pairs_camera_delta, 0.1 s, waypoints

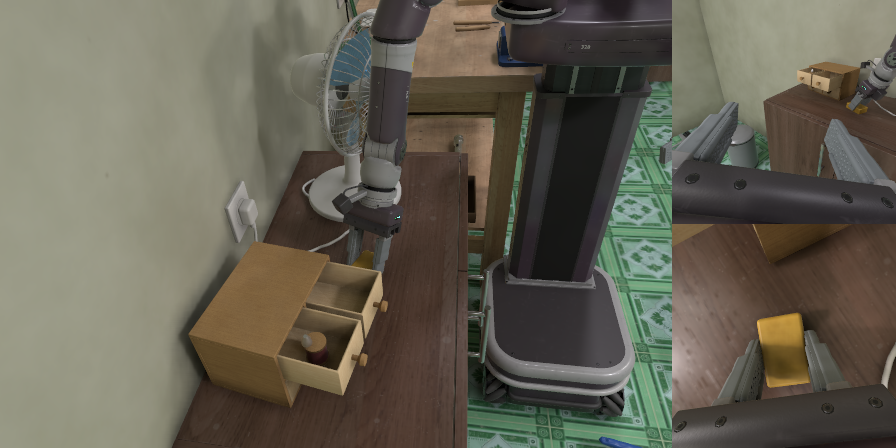R 55 74 942, -13 93 34, -81 -30 50, 44. L 541 -93 741, -85 46 -27, -46 -35 82, 94. Camera 694, -11 -76 -64

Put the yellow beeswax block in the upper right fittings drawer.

R: position x=-1 y=-24 z=-21 rotation rx=+0.4 ry=-0.2 rz=+0.3 grip=-6 | L: position x=+0 y=+0 z=+0 rotation rx=+0.0 ry=+0.0 rz=+0.0
